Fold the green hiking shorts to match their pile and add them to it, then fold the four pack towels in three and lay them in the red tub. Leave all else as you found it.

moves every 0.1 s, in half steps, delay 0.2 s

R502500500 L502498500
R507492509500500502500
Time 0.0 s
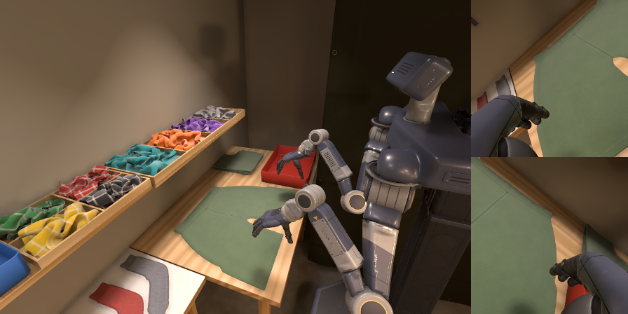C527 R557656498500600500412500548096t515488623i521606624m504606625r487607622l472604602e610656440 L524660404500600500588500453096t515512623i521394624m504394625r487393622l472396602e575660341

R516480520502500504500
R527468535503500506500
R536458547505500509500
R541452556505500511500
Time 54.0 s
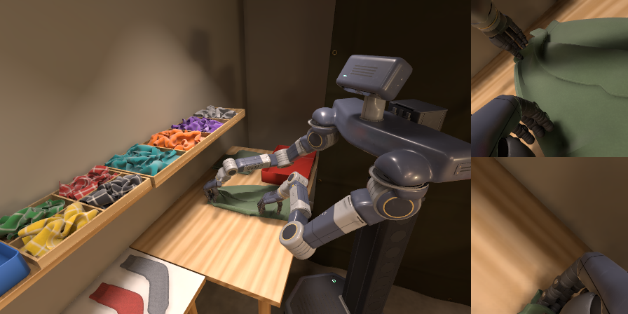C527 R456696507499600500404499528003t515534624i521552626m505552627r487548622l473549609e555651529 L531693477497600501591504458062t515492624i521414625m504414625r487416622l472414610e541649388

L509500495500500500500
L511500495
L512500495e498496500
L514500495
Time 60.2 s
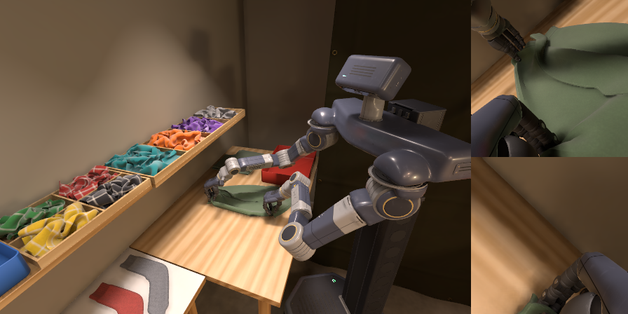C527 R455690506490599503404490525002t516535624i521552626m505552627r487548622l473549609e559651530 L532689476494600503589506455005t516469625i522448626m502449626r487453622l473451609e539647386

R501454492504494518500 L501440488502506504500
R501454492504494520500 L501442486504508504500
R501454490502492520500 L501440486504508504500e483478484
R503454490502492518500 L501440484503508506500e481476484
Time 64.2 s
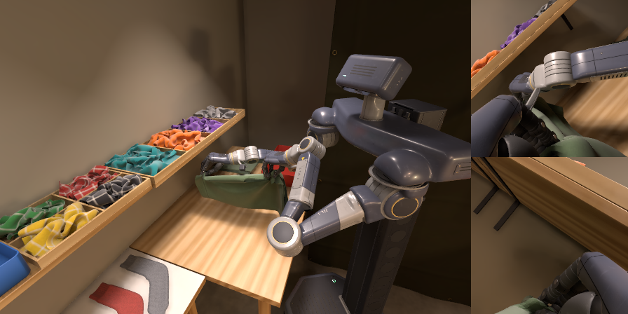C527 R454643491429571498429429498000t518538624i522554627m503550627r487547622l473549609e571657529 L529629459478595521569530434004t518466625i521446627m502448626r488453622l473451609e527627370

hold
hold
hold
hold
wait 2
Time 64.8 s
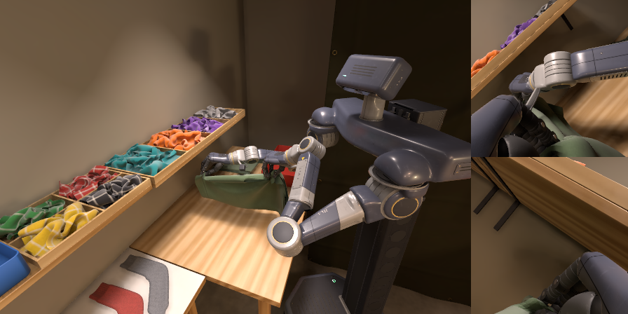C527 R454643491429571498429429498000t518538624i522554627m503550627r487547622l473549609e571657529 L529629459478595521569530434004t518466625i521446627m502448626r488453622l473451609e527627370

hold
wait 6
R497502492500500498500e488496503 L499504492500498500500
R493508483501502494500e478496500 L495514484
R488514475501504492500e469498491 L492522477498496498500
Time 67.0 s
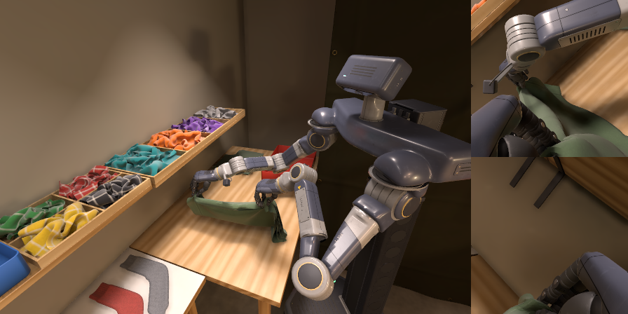C527 R443659469453588502412453504000t518538624i522554627m503550627r487547622l473549609e544651518 L519652437484598512579520442004t517467625i521446627m502448626r488453622l473451609e544642345

R485526465499504486500e462482474 L485534465496496496500
R485526465499502486500e462480474 L485536463496496496500
R485526465499502488500e467482471 L485534465496494496500
R485526465499504488500 L485534465498494496500
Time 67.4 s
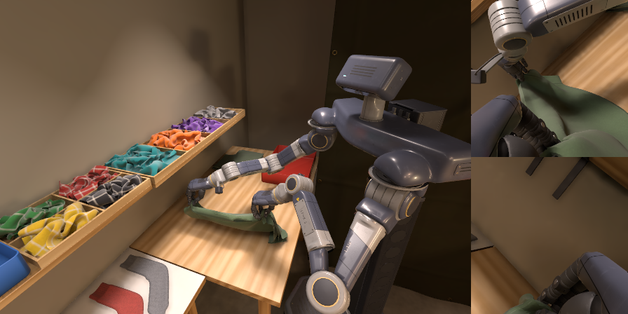C527 R439666462463593502407463506000t518538624i522554627m503550627r487547622l473549609e536648513 L515660429487599509581515444004t517467625i521446627m502448626r488453622l473451609e552646338

R485524465499504490500 L485534465498494496500
R485524465499502490500 L485534463498492496500
R485524465499502490500 L485534463496494496500e528504478
R485526465499504490500 L485534463496494496500e526500478
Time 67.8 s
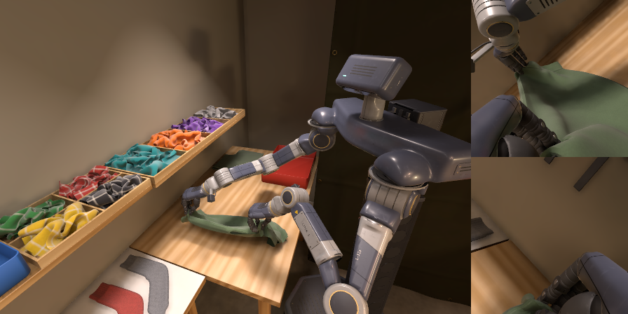C527 R436672454472596503405472509000t518538624i522554627m503549627r487547622l473549609e530645505 L511668421490599506584512448004t517467625i521446627m502448626r488453622l473451609e560649333

R485526465499504490500 L485534465498494496500e526502482
R485524467499502490500 L485534465498494496500e528504484
R487526467499502488500 L485534465496492496500e523504486
R487528467497504490500 L487536467496494496500e521504490
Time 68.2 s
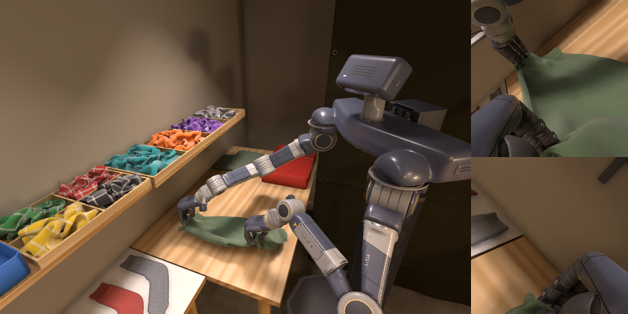C527 R432679446480598502403480511000t518538624i522554627m503549627r487547622l473549609e524642496 L508676413493600504587508451004t516467625i521446627m502448626r488453622l473451609e566649329

R485530467497504490500 L487538469498494496500e521504492
R485532470499502488500i495469484 L487540471498492496500e519504494
R486532473499502488500 L488542473496494496500
R490532477499504490500 L490542477496494496500
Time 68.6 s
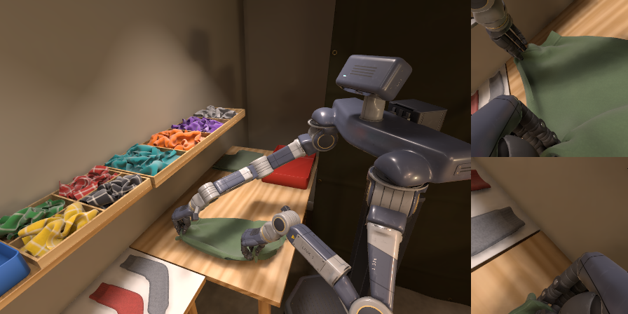C527 R429686438489599501401489514000t518538624i522554627m503549627r487547622l473549609e520638485 L504684405496600502590504456004t516467625i521447627m502448626r487453622l473451609e571650327

R492530481499506492500 L494538481496494496500
R495526486497506494500 L495530488498496498500
R497518490499504494500 L497524492498496498500
R500510496 L500512496
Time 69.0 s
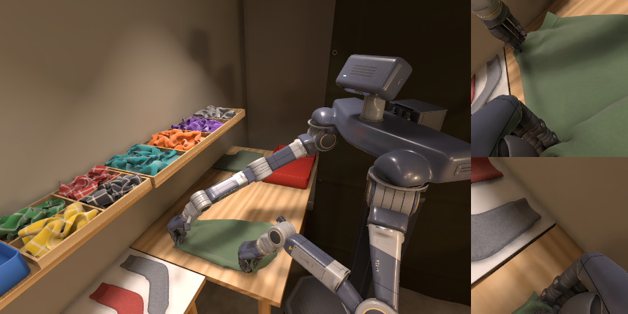C527 R427693433498600501401498517000t518538624i522554627m503549627r487547622l473549609e519633473 L502693400499600500591500459004t516467625i521447627m502448626r487453622l473451609e574652327

R504506500500500500500
hold
hold
hold
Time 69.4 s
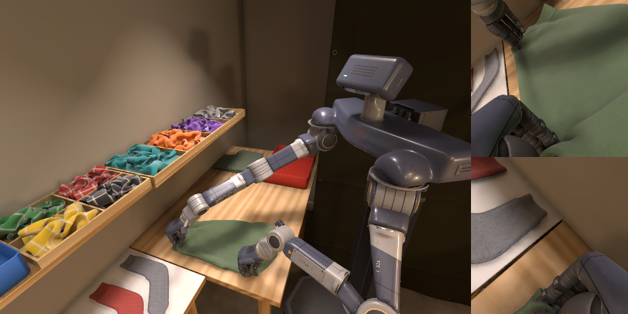C527 R426695432500600500402500518000t518538624i522554627m503550627r487547622l473549609e518632471 L502696400500600500592500460004t516467625i521447627m502448626r487453622l473451609e574652328

hold
L500500502
hold
L500500502
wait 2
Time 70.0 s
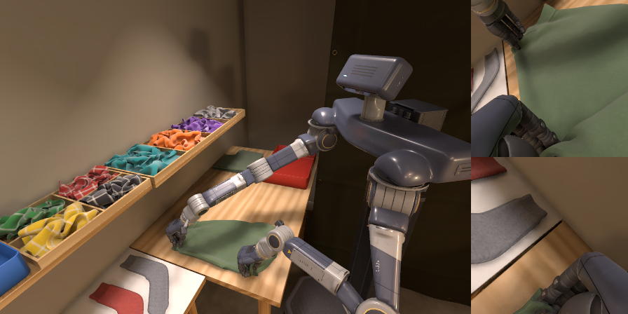C527 R426695432500600500402500518000t518538624i522554627m503549627r487547622l473549609e518632471 L502696400500600500592500460004t516467625i521447626m502448626r487453622l473451609e574652328

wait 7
R504500504t502538480i496472487m502488493r500502500l499502500 L504504500502502504500t505457478i497526487m503513493r500498500l499498501
R504498504t499518492i498494497m501503498r500508500l496510502 L506508499503504506500t502478491i499505497m502497498r499485502l497491502
R504496504t497489500i499514499m499520499r499525501l498526501 L506506497t499508500i500480501m501478501r499475502l498472502
Rt496475501i499523499m498526499r500529501l500528500 L506504497500500502500t499524500i500472499m501471500r499469501l500470500
R502498502t497473501i499523498m499522499r501519500 L506504499t499528500i499476498m502475498r501481498
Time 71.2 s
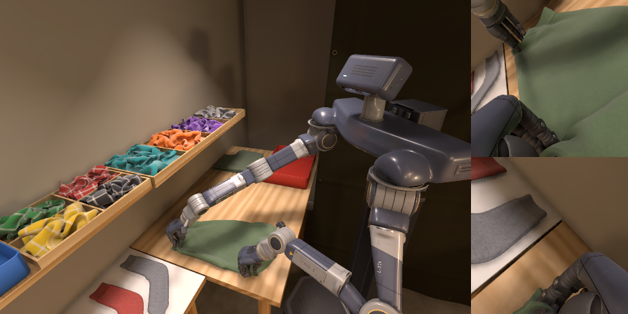C527 R427695432500600500402500518001t518538624i522556627m505553626r487552622l470555611e518632471 L502696400497600501591503459007t516466624i521444627m502444626r487444623l471445611e577653327

Ri500516498m500514499r501510499l502509498 L508504499t500524498i499478496m503481497r501491498l502491498
R502494500t500495500i500505499m500505500r500505499l501504499 L508502499t501515497i499485496m503488497r501495499l501494498
Rt500501500 L508500499m501494499l501496499
R502494502i500499500 L508500499t500501500i500501501m499500501r500499500l501500499
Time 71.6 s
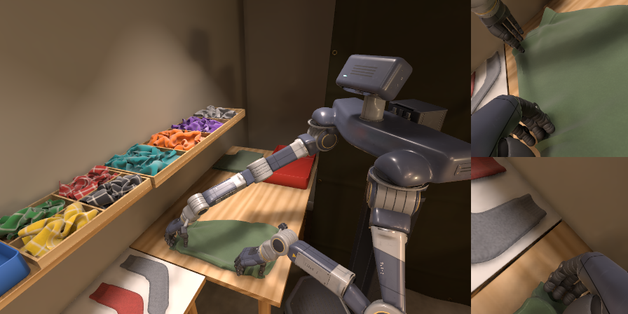C527 R426695432500600500402500518052t515512624i521580625m504579625r488577622l472580609e518632471 L503697399497600501591504459063t515493624i521414624m505414624r487420622l472418610e579653327

L508500499t501477500i500515502m499507501r500502500
R504496502 L508500499t502459496i500525501m499512501
R504496500 L508500499t503454490i500526498m500513499
L508500499i500521496m500514498r500507500l500507500
